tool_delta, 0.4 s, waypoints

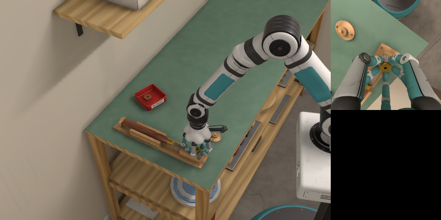R 64 1322 1029, 0 100 0, -82 0 -58, 32, tips 0 -24 147, 23 -7 146, 14 19 146, -14 19 146, -23 -7 147. Base. Camera 1393, -3 73 69, 100 5 0

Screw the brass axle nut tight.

R500500500500501402501t500500499i500500500m500500500r500500500l500500500 B500500500
